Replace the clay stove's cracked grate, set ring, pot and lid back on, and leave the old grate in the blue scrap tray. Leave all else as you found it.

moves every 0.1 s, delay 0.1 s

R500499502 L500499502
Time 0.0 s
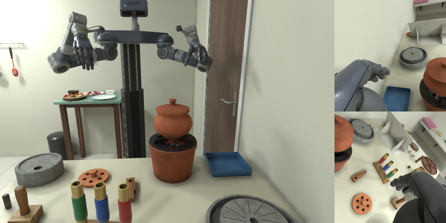C516 R411517486500600500545500411096t515488623i521606624m504606625r487607622l472604602e348515541 L534515519474591467442513580096t515512623i521394624m504394625r487393622l472396602e565521610

hold
Li501500500r500511501l500502501
L500500501i502500500m501500500r500542494l502524507
Li502500500m502500500r502563467l506554496
Lr503550448l507561468
Lr502523457l505538455
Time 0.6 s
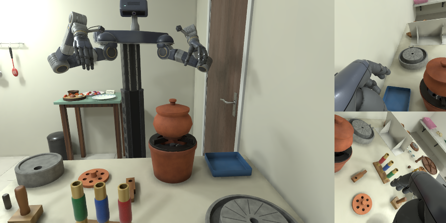C516 R410516486500600500545500411096t515488623i521606624m504606625r487607622l472604602e348515541 L534515519474591467442513580096t515512623i523395624m505394625r488438613l474424609e565521610

Ll501511465
Ll500500486
Lr500500498l501500497
Lr500500498l501500498
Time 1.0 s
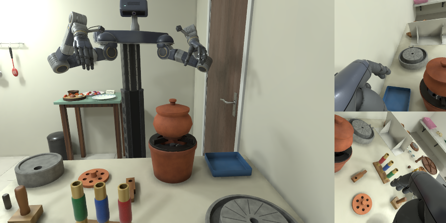C516 R410516486500600500545500411096t515488623i521606624m504606625r487607622l472604602e348515541 L534515519474591467442513580096t515512623i523394624m506394625r490461570l478462563e565521610

Ri501500500r500489501l500498501 Lr500500498
Ri502500500m501500500r500458494l502476507 Lr500500498
Ri502500500m502500500r502437467l506446496 Ll500500499
Rm502500500r503450448l507439468
Rl505462455 Lr500499499l500499499
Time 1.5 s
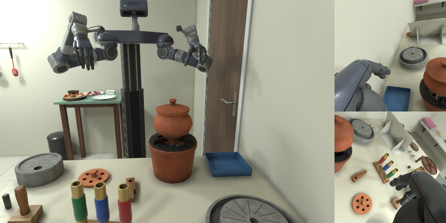C516 R411516486500600500545500411096t515488623i523605624m505606625r488562613l474576609e348515541 L534515519474591467442513580096t515512623i523394624m506394625r490461568l479462561e565521610

Rl501489465
Rl500500486 Lr500499499
Rr500500495l501500495
Rl501501496 Le495509494
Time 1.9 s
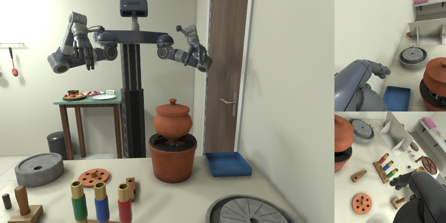C516 R410516486500600500545500411096t515488623i523606624m506606625r490540571l478538563e348515541 L534515519474591467442513580096t515512623i523394624m506394625r490460567l479461560e565521610

Rr500501497l500501497 Le486522485
L500499501e479529479
Le475528478
Le473525478
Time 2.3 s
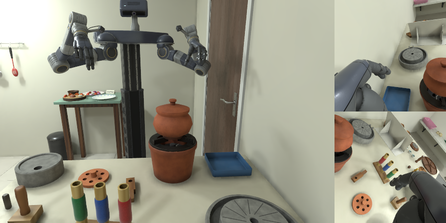C516 R411516486500600500545500411096t515488623i523606624m506606625r490540566l479539560e348515541 L534515519474591467442513580096t515512623i523394624m506394625r490460566l479461560e560528605

Le472523479
Le472520479
Le471517480
Le470514481
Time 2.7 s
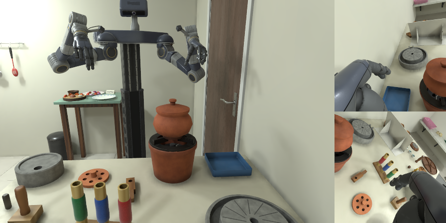C516 R410517486500600500545500411096t515488623i523606624m506606625r490540566l479539560e347515541 L534515519474591467442513580096t515512623i523394624m506394625r490460566l479461560e548538596

L500500502e477509486
Le488505493
hold
hold
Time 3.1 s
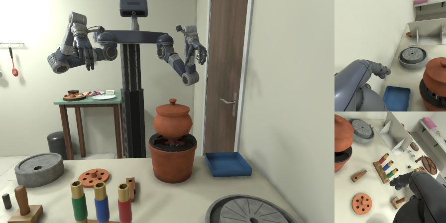C516 R410517486500600500545500411096t515488623i523606624m506606625r490540566l479539560e348515541 L534515519474591467442512580096t515512623i523394624m506394625r490460566l479461560e538542590

hold
B502503495
B508508485
B515516471
B522523458
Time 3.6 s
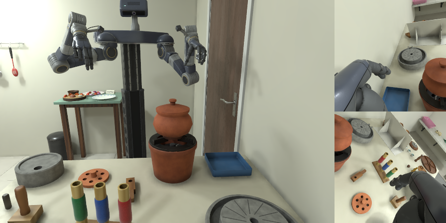C516 R409516487500600500544500410096t515488623i523606624m506606625r490540566l479539560e348515543 L533514517474591467443513581096t515512623i523394624m506394625r490460566l479461560e539542587

B528529447
B534534438
B537537431
B539538427
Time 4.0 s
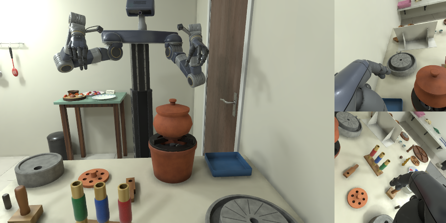C516 R404516487500600500529500404096t515488623i523606624m506606625r490540566l479539560e351514552 L531515499469591472456513589096t515512623i523394624m506394625r490460566l479461560e547542568

B540538426
B539538427
B536536431
B532533439
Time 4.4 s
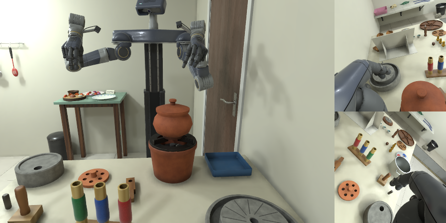C516 R395516490500600500507500400096t515488623i523606624m506606625r490540566l479539560e358515566 L522515473463591480477513597096t515512623i523394624m506394625r490460566l479461560e553542537

B528528448
B521522459
B514515472
B507507486
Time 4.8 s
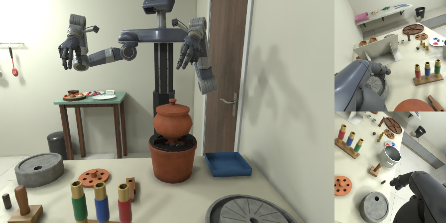C516 R390516494500600501491501400096t515488623i523606624m506606625r490540566l479539560e365515575 L513515456461591486493512599096t515512623i523394624m506394625r490460566l479461560e553542514

hold
hold
hold
hold
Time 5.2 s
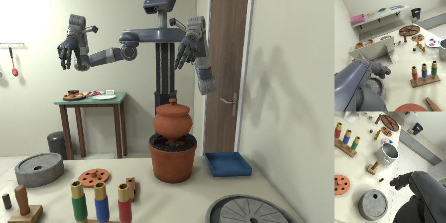C516 R389516495500600500489500401096t515488623i523606624m506606625r490540566l479539560e366515576 L510515455460591487496513599096t515512623i523394624m506394625r490460566l479461560e552542511

hold
hold
hold
hold
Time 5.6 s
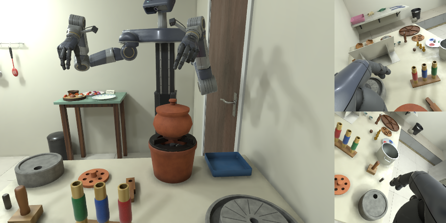C516 R389517495500600501489501401096t515488623i523606624m506606625r490540566l479539560e366515576 L510515454460591487496513599096t515512623i523394624m506394625r490460566l479461560e552542511

R502500501t500501500i500498501m500499500 L500500502t500499500i500502501m500501500
R510503495500500498500t500509501i500488501m500491500 L500508502501498502500t500491501i500512501m500509500
R520507488500499496500t500512501i500486501m500488500 L499518503502496504500t500488501i500514501m500512500
R531512480499499494500t500514501i501489500m500488500 L498528503504494506500t500486501i501511500m500512500
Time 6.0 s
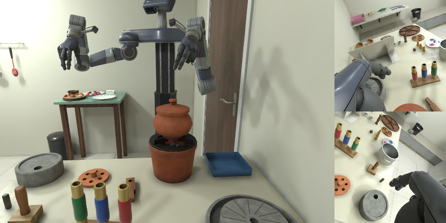C516 R390517494501600500489501401096t515490623i523601626m506604625r490540566l479539560e367515574 L510516455460591487494512599096t515510624i523399626m506396625r490460566l479461560e552544512

R539516475499499493500t500510501i501490500m500488500 L497535504505492508500t500489500i501510500m500512500
R542517473499499492500t500507500i500489500m500488500e509509473 L497536505504492508500t500488500i500511500m500512500
R543517473499499491500t500506500i500489500m500488500e510509474 L497533505504493507500t500488500i500511500m500512500
R543517473499499491500t500508500i500489500m500488500 L497525504503494506500t500494500i500504500m500505500
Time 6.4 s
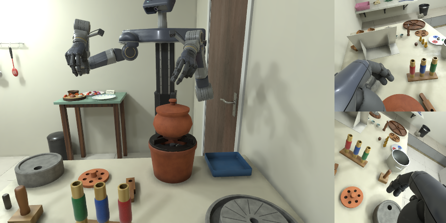C516 R406524483512599500491501400066t515505625i524585626m506587625r490540566l479539560e370519564 L508530456452587488483505598064t515493624i524415626m506413625r490460566l479461560e550555521

R543517473499499491500t500510500i500488500m500488500 L498516503502496504500t500496500i500503500m500505500
R542517472499499491500t500510500i500494500m500490500 L500508502t500499500i500502500m500502500l500500499
R542517472499499492500t500510500i500495500m500495500 Lt500490499i499507499m500506499r500500498l500500498
R542517472498499492500t500501499i500496499e518510476 Lt500497500i500502500m500502500r500500499l500500499
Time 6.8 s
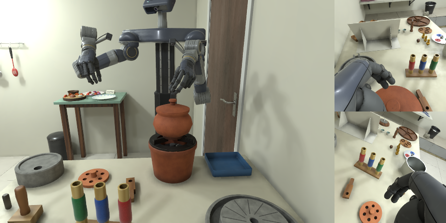C516 R424531471525597500492502400041t515516625i524571626m506572625r490540566l479539560e376524552 L506538457447584487477500597050t515486624i524421626m506421625r490460566l479461560e549560528

R542517473498499491500t501512497i499491498m500492498r500500498l500500498e518509478 Lt500501500i500499500m501500500l500500501
R542518473499499491500t500502500i500499500m500499500r500500499l501500500 Lr500500501
R542518473499499491500t501512498i499496499m500495498r500500498l500500499 Li500498500m500499500
R542517472498499491500t499499501i500504501m500503501r500500501l500500501 Lt500501500
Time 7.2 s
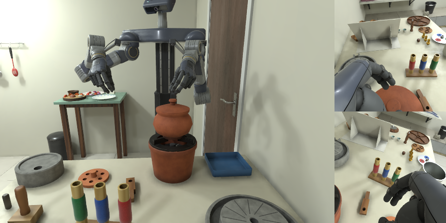C516 R443539458537593499494501400026t516525623i523565625m506566624r490540565l479539558e385529542 L506538457447584487477500597046t515484624i524423625m507422625r490460566l478461560e549560528

R542517472498499492500 Ll501500500
R540517474499499492500i501504501e524506481
R537515476499499492500
R528511481498500494500
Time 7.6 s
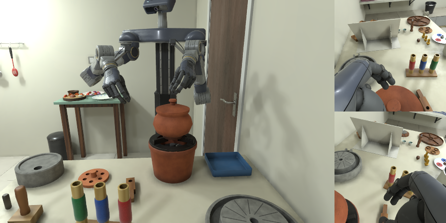C516 R462547446549587499497501400029t515525624i523569625m506569625r490540566l478539559e396533533 L506538457447584487477500597048t515485624i524422625m506422625r490460566l479461560e549560528

R518507488498500496500
R508502495
hold
R500499501
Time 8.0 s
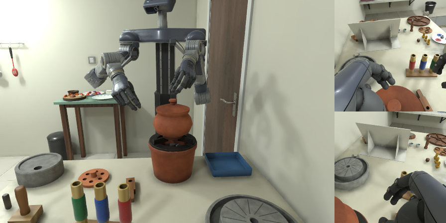C516 R471551440554584499498500400030t515524624i524569626m506569625r490540566l478539559e402534529 L507538457447584487477500597048t515485624i524422625m506422625r490460566l479461560e549560528

hold
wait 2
R500499502 L500499502
hold
hold
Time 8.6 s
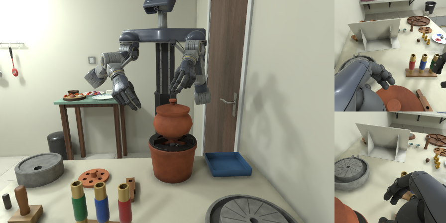C516 R471551440554584498497499400030t515524624i524569626m506569625r490540566l478539559e402535529 L506538457447584487477500597048t515485624i524422625m506422625r490460566l479461560e549560528

R500499502
hold
R500499501
L501503501
L501511501
L500518501
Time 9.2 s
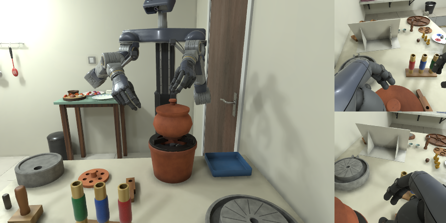C516 R471551440554584498497500400030t515524624i524569626m506569625r490540566l478539559e402535529 L506539457447584487477500597048t515485624i524422625m506422625r490460566l479461560e549561528

L500521501500499501500
L500520501t500495500i500505500m500505500
L500517501
L500511501t500495500i500505500m500505500
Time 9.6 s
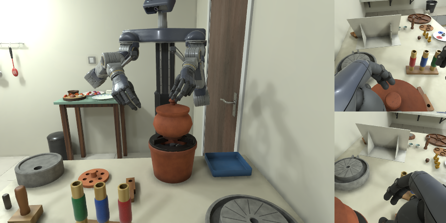C516 R471551440554584498497500400030t515524624i524569626m506569625r490540566l478539559e402535529 L506547457447584487476500597046t515484624i523423625m506423625r490460566l479461560e549565535

Lt500496500i500505500m500505500
L501500501t500496500i500505500m500505500
Lt500496500i500505500m500505500
Lt500496500i500505500m500505500
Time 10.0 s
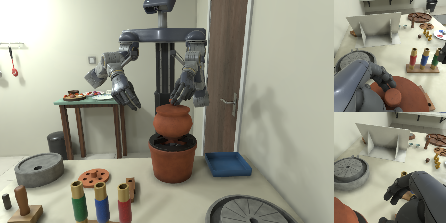C516 R471551440554584498497499400030t515524624i524569626m506569625r490540566l478539559e402535529 L507550457447584487476500597033t515478624i523430625m506430625r490460566l479461560e549566537

Lt500496500i500505500m500505500
Lt500495500i500501500m500505500
Lt500501500m500505500
Lt500498499i500503499m500501499
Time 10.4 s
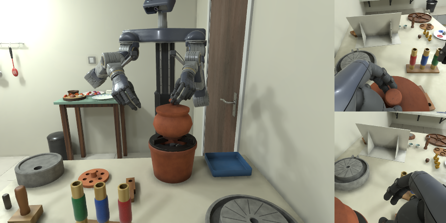C516 R471551440554584498497500400030t515524624i524569626m506569625r490540566l478539559e402535529 L507550457447584487476500597026t515475625i524433626m506436625r490460566l479461560e549566537

Lt500492498i499506498m500502498r500500499l500500499
Lt501487497i499507498m500503498r500500497l500500497
Li499506499l501500497
Lr500500497
Li499507499m500504499r500500497l501500497
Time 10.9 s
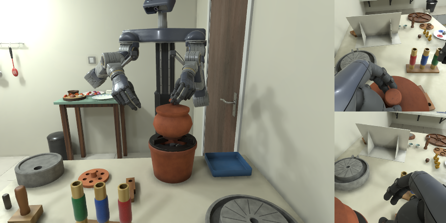C516 R471551440554584498497500400030t515524624i524569626m506569625r490540566l478539559e402535529 L507550457447584487476500597024t515474624i524434625m506437625r490460564l479461558e549566537

Li499507498
L500496501r500500497l500500498
L500489501t501488497i499507498r500500497l500500498
L500484501t502487497m500505498l500500498
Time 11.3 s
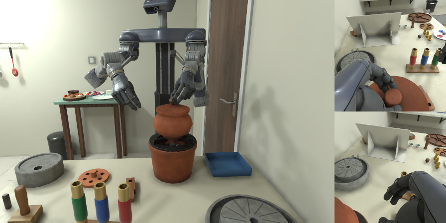C516 R471551440554584498497500400030t515524624i524569626m506569625r490540566l478539559e402535529 L507550457447584487476500597024t515474624i524434626m506437625r490460561l479461555e549566537

L500484502t502485497i499508498m500506498r500499498l500499498
L501488502r500499498
Ll500499499
Lt503485496m500506497r500499499l500499499
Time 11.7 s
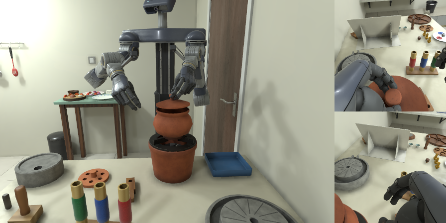C516 R471551440554584498497500400030t515524624i524569626m506569625r490540566l478539559e402535529 L507544457447584487476500597023t514474624i524434626m506437625r490460558l479460552e549564533

hold
hold
L508499494500499500500i499509498r499499499l500499499
L518499485500497500500
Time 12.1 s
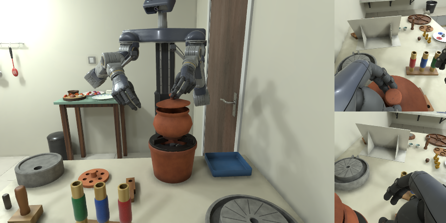C516 R471551440554584498497500400030t515524624i524569626m506569625r490540566l478539559e402535529 L507544457447584487476500597023t515474624i524434626m506437625r490459557l478459551e549564532

L529498476500495500500
L535498470500494501500
L539499467500493501500e513489487
L539500466500493500500
